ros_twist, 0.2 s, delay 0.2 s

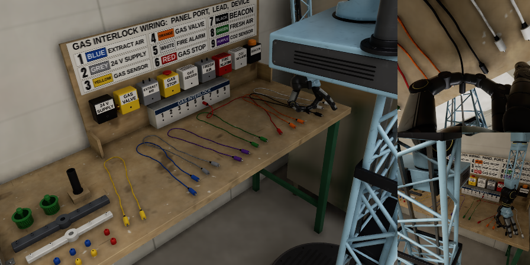R 384 -345 36, -14 -2 -99, -64 -76 10, 0, tips 0 -13 158, 30 115 165, 0 7 160, -30 109 168. Base. Camera -261 834 757, 65 -55 -53, -69 -72 -9

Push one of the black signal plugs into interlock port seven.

twist: {linear: {x: 0.001, y: -0.002, z: 0.006}, angular: {x: 0.00, y: 0.00, z: 0.00}}
gripper: {position: 0.000}
thumb: {thumb_x: 0.000, thumb_y: 0.006, thumb_z: -0.004}
index: {index_x: 0.000, index_y: -0.026, index_z: 0.015}
middle: {middle_x: 0.000, middle_y: -0.010, middle_z: -0.006}
ring: {ring_x: 0.000, ring_y: -0.012, ring_z: 0.006}
cmd_vel: {linear: {x: 0.000, y: 0.000}, angular: {z: 0.00}}
